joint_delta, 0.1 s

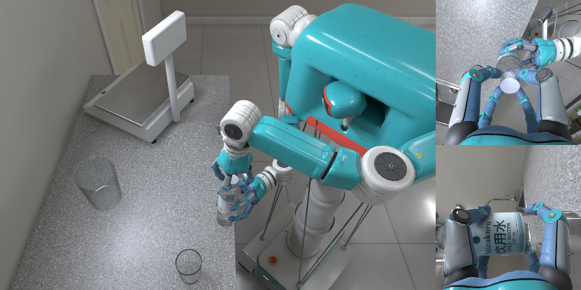R joints -8 -7 -35 100 -93 -41 -57, 457 -114 1029, 98 -18 1, 13 67 -73, 70, tips 0 -44 122, 45 0 123, 0 39 123, -39 0 123. L joints 90 1 -63 61 -101 94 -82, 447 -110 1146, 5 -4 -100, -92 -39 -3, 31, tips 0 25 122, 24 0 122, 0 -20 122, -24 0 122. Torso joints 611. Camera 820 213 1861, -46 -46 -76, -71 71 0

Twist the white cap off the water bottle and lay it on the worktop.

R499499500503502501495485t500521496i469492492m501477494r528492491 L500503500504503499230501t500499500i500500500m500499500r500500500
